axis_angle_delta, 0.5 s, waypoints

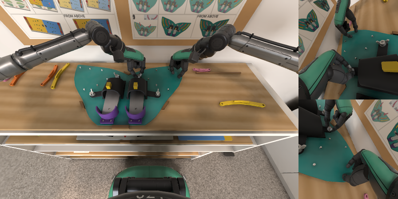R 565 -126 31, 0 0 -100, 72 70 0, 10, tips 15 29 125, 15 64 125, 7 44 74, -10 40 66, -22 39 59. L 552 54 38, -1 0 -100, -52 86 0, 1, tips 22 -37 124, 15 -61 126, 7 -45 63, -10 -42 56, -22 -41 51. Base. Head 0 43. Camera 173 1 384, 57 0 -82, 0 -100 0

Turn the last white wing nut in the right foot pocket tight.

right position: 0.0 -0.1 -0.4; rotation: 0.79 -0.61 -0.02 0.1; gripper: 1.0; thumb: -0.1 0.0 0.0; index: 0.0 0.0 0.0; middle: 0.0 0.0 0.0; ring: 0.0 0.0 0.0; little: 0.0 0.0 0.0
left position: -0.2 -0.2 0.0; rotation: -0.01 -0.01 -1.00 29.1; gripper: 0.0; thumb: -1.2 -1.4 -0.6; index: 0.4 2.0 -0.8; middle: 0.0 0.0 0.0; ring: 0.0 0.0 0.0; little: 0.0 0.0 0.0
base: 0.0 0.0 0.0
head: 0.0 -0.1
